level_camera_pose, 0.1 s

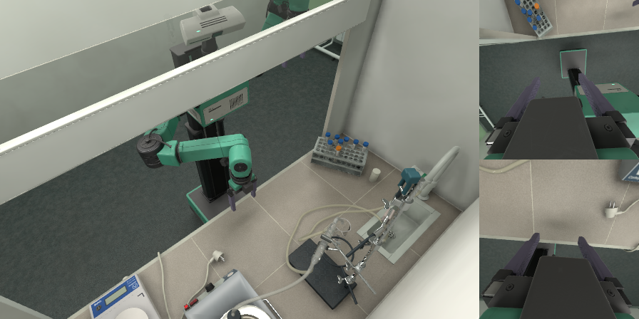R -33 886 568, 0 100 0, -79 0 -61, 80. L 166 567 960, 0 100 0, -79 0 -62, 80. Camera 1892, -4 76 65, 100 5 0
R492722392500600500421500439080 L541642490500600500421500438080

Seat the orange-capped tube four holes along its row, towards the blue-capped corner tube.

R492726392500600500421500439080 L541647490500600500421500438080
